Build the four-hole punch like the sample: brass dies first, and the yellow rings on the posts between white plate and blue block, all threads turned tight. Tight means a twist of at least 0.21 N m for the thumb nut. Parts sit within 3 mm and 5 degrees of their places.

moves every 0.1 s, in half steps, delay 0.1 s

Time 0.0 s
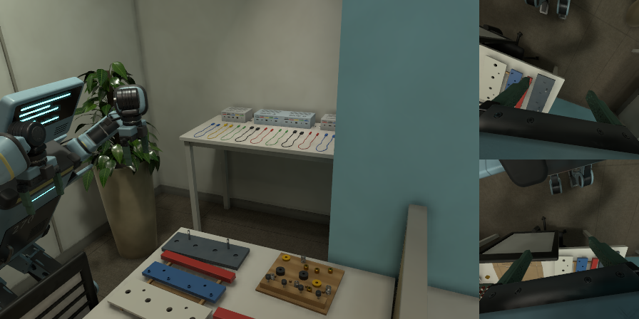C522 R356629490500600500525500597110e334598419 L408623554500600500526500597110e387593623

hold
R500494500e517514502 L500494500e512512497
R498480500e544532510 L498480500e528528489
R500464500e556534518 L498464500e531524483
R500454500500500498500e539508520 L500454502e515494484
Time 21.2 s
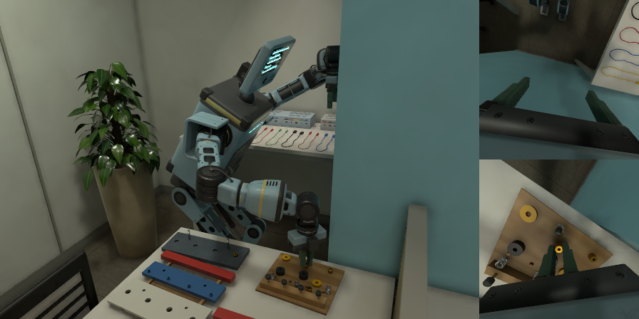C522 R551693489500600500594500533014e477628510 L604605647500600500541500591110e598586715

R443466519
R422476526
R411486531
R407490532
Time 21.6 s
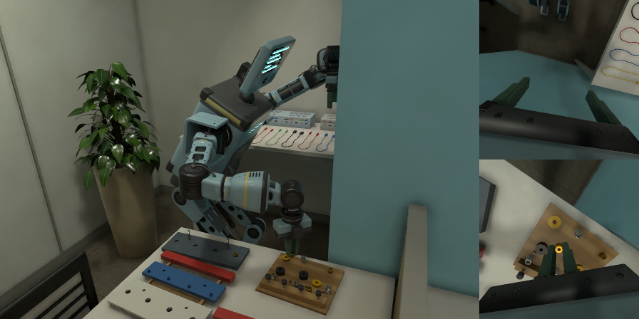C522 R537686494500600499594500533014e464625510 L604605647500600500541500591110e598586715

R407490532
R407490532
R407490532
R407490534
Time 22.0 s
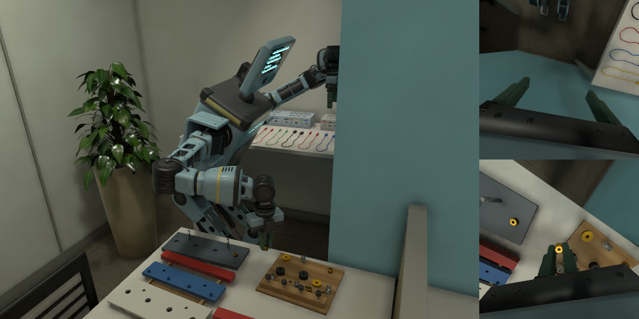C522 R517684501500600499594500533014e443621514 L604605647500600500541500591110e598586715

R407492534e410484544
R407492532e411490552
R407492532e411488560
R405496532e415484567
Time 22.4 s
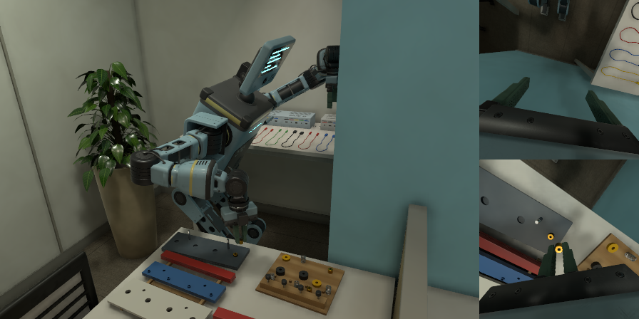C522 R496682508500600499594500533014e423617524 L604605647500600500541500591110e597586715

R409502532e426484569
R424526526e446486558
R443550519e464490541
R469552509e484496518
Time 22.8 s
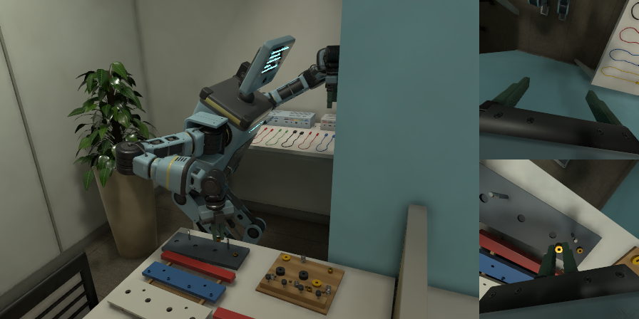C522 R478686515500600500594500533014e407614538 L604605647500600500541500591110e597585715

R492540502e503500497
R500522500e503504495
R500506500e503500497
Re500498500
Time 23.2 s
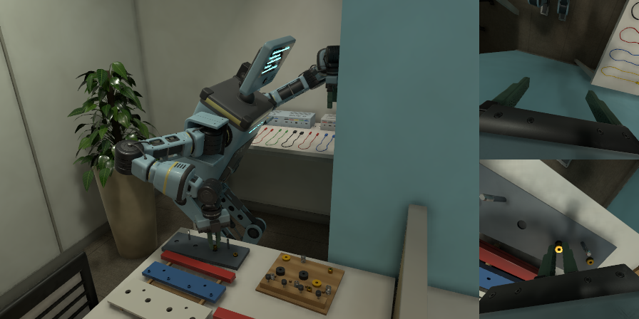C522 R475693516500600500594500533014e406614540 L604605647500600500541500591110e597586715

hold
hold
R500504500
R500510500
R500512500
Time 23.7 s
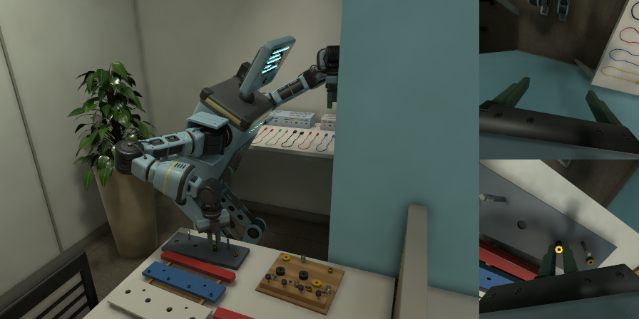C522 R475693516500600500594500533014e406614540 L604605647500600500541500591110e597586715

R500510500
R500510500
R500510500
R500508500
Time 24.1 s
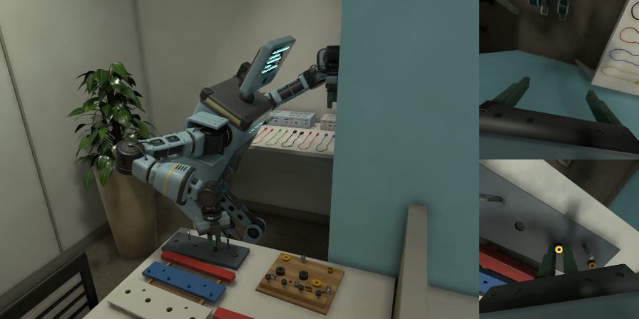C522 R475696516500600500594500533014e407614539 L604605647500600500541500591110e597586715

R500500500
hold
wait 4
R500500500500500500510
hold
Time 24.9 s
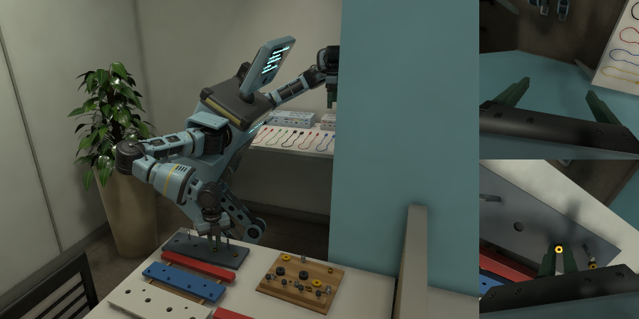C522 R475696516500600500594500533014e407614539 L604605647500600500541500591110e597586715

hold
hold
hold
R500486500
R500462500
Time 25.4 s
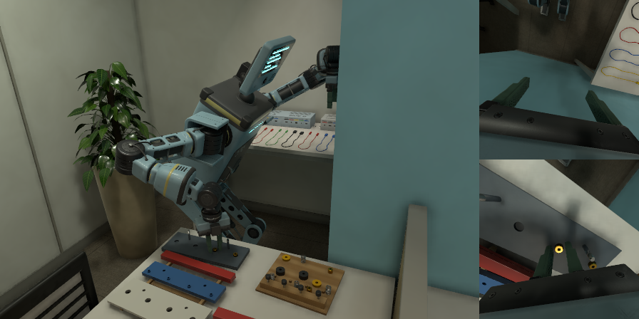C522 R475696516500600500594500533024e407614539 L604605647500600500541500591110e597586715

R509446494500502500500
R525438484500504500500e508504490
R550452466500510500500e534514461
R571478451500514500500e558516439
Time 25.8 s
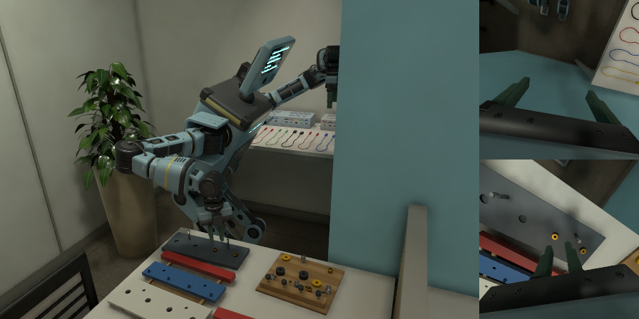C522 R479684513500600500595500531024e407613539 L604605647500600500541500591110e597586715

R583496442500516500500e578518428
R586502439500518500500e579520434
R586502439500518500500
R585502441500518500500
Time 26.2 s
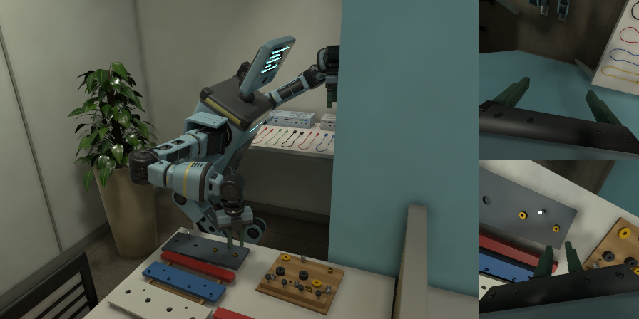C522 R497683500500600500598500518024e422617525 L604605647500600500541500591110e597585715

R585500441500518498500
R584502439500518498500
R584502439498518500500
R586500439498518500500
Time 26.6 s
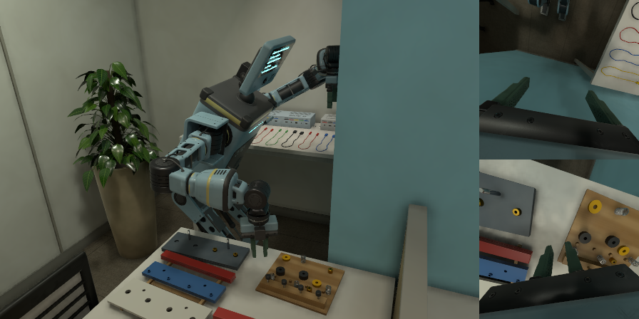C522 R516683487500600501600500504024e441620515 L604605647501600500541500591110e597586715

R586500439498516500500
R584502439498516500500e605508486
R582502440498518499500
R582500440498518499500
